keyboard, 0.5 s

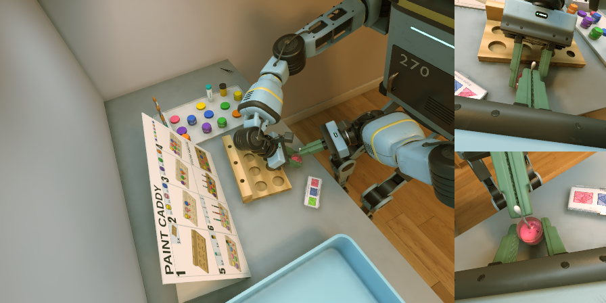R 177 663 443, 76 65 6, 7 1 -100, 35. L 194 624 445, -90 44 -8, -8 0 100, 1. Base. Camera 683, -7 80 59, 100 8 0

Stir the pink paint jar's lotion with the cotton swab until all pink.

R> x4 L> d4 s13 x1
